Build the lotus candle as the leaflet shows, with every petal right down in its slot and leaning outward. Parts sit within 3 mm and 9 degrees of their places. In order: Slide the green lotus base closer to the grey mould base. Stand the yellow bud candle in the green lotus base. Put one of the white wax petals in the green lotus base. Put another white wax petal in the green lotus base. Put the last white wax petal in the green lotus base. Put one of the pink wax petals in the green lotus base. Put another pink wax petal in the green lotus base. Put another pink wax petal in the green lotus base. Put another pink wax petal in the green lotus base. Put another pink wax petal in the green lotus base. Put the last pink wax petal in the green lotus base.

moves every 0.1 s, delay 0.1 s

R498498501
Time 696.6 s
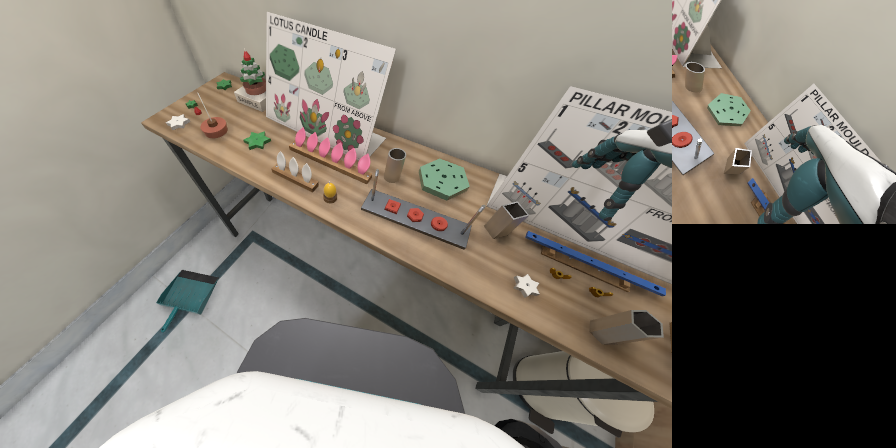C557 R612585324500600500517500598096t515488623i521606624m504606625r487607622l472604602e622578231 E510554

Rt500499499i500502499
Rt500492497i500509496m500505498r500503499
R499498500t498485492i500517490m500512493r500509495l499505497
Rt499480487i500522484m500520486r500516490l499511492
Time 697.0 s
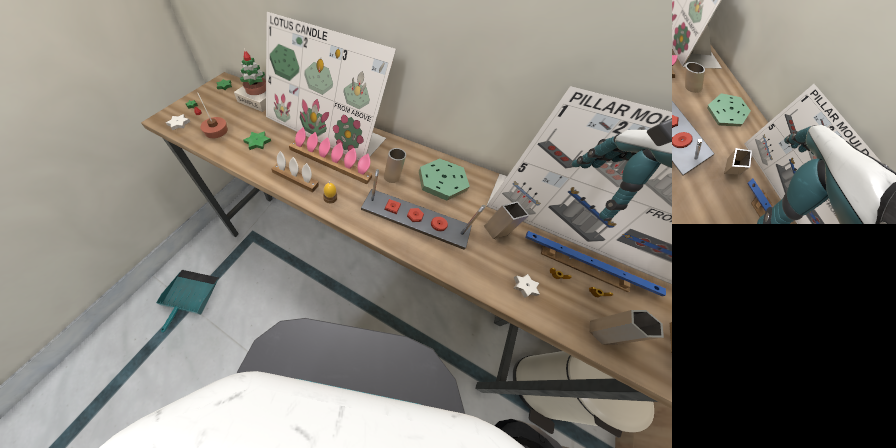C557 R612585324500600500517500598096t515481620i521612622m504611623r487610620l472605602e622578231 E510554

Rt500484488i500517487m500515489r500517488l498518484
Rt499490491i500510490m500510491r500511491l499513487
Rt501496495m500506495r500507493
Rr500506495l499505495
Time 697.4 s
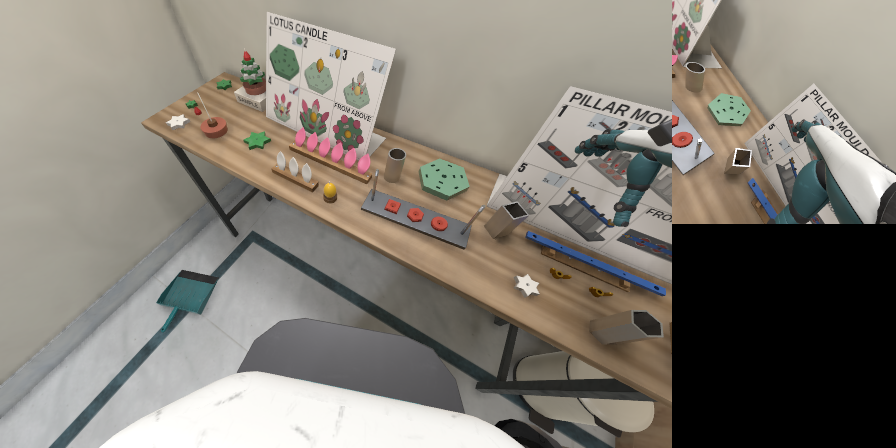C557 R612585324500600500517500598096t514464608i521630608m504628610r487627608l470622587e622577231 E510554

Ri500500499
R498496501m500501499
R498490500e499495500
R498483500e497489501
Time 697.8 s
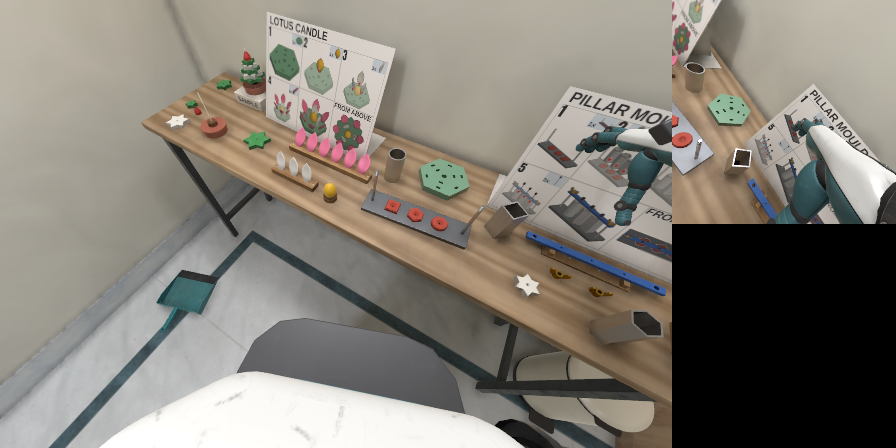C557 R612585324500600500517500598096t515464606i521630607m504630608r487631605l469625583e621578232 E510554

R499476500e495486503
R498473500e494487506
R498470501e494487509
R498473501e495485506
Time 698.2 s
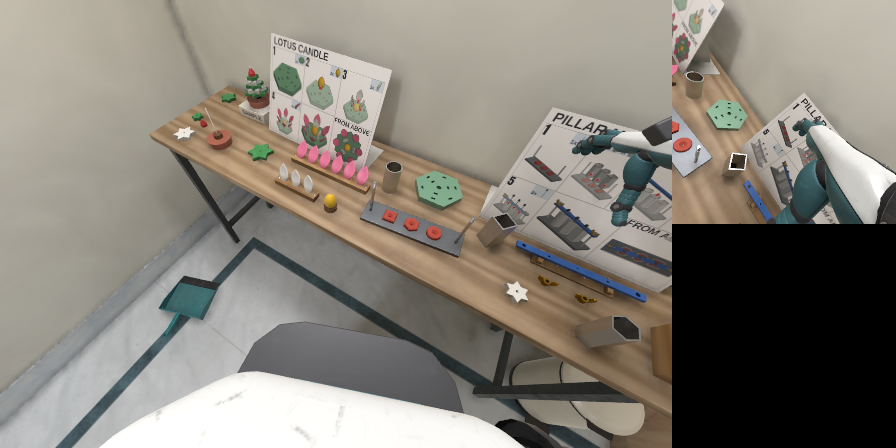C556 R612584327500600501517499598096t515464606i521630607m504630608r487631605l469625583e619583239 E510554

R498477501e496483503
R499476501e497481501
R499476501e498480500
R498476500e498479500
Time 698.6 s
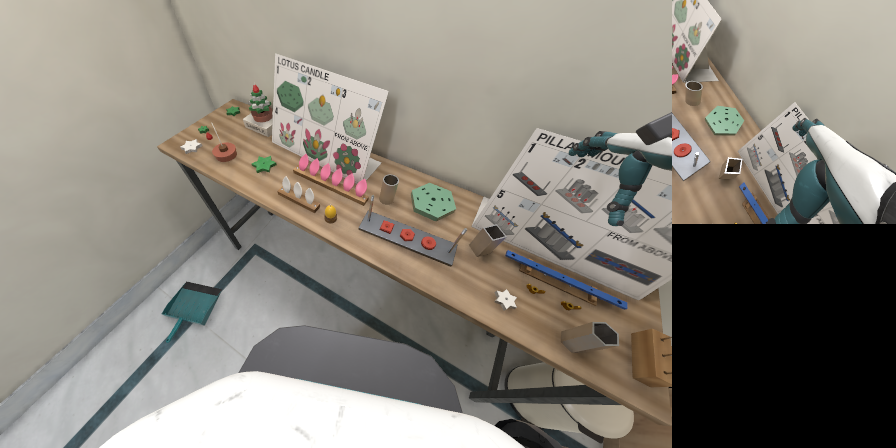C555 R613584329500600500517500598096t515464606i521630607m504630608r487631605l469625583e617587243 E510554

R498478500e498480499
R498479501e499480499
R499479501e500479498
R499481501e501479496
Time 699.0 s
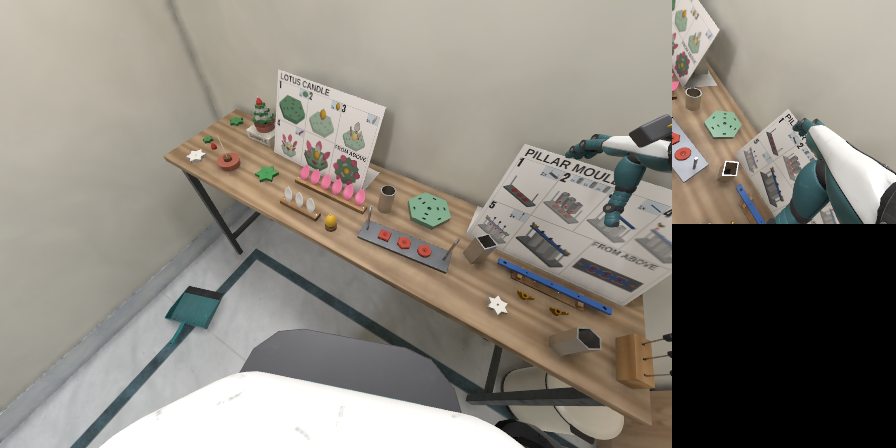C554 R613585330500600500517500598096t515464606i521630607m504630608r487631605l469625583e616588245 E510554

R498487501e501482494
R498494500
hold
hold
